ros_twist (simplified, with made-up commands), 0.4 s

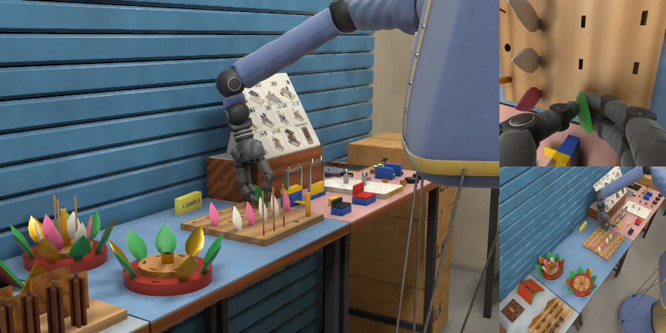R 560 -589 37, -29 15 -94, 85 -41 -33, 5, tips 0 -16 177, 15 12 179, -15 11 178. Base. Camera 274 1370 503, 16 -97 -19, -99 -16 -1

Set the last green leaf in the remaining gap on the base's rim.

twist: {linear: {x: 0.000, y: -0.001, z: 0.016}, angular: {x: 0.00, y: 0.00, z: 0.00}}
gripper: {position: 0.000}
thumb: {thumb_x: 0.000, thumb_y: 0.041, thumb_z: -0.016}
index: {index_x: 0.000, index_y: -0.025, index_z: -0.012}
middle: {middle_x: 0.000, middle_y: -0.016, middle_z: -0.010}
cmd_vel: {linear: {x: 0.000, y: 0.000}, angular: {z: 0.000}}
